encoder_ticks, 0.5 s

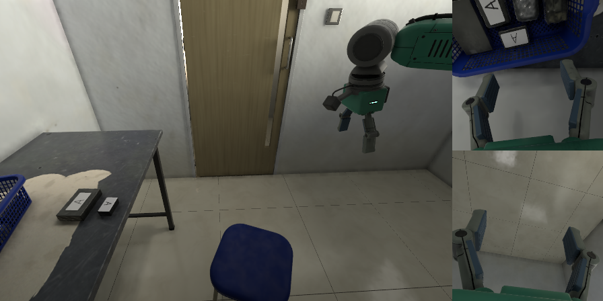R joints 128 53 58 96 -76 -94 134, 508 -426 246, -2 -18 -98, 99 -13 0, 92. L joints 140 43 4 69 -48 -68 86, 528 661 207, -1 17 -98, -100 -8 0, 77. Torso joints 233. Base. Head -12 33. Camera 130 -18 507, 82 -17 -55, -21 -98 0
3499,2652,2706,3142,1180,978,3568,92,3644,2537,2092,2831,1502,1278,3029,77,233,0,0,2048,1912,2423

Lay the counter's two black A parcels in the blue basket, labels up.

3499,2652,2706,3143,1180,978,3568,92,3644,2534,2092,2832,1504,1276,3031,77,233,0,0,2048,1913,2423
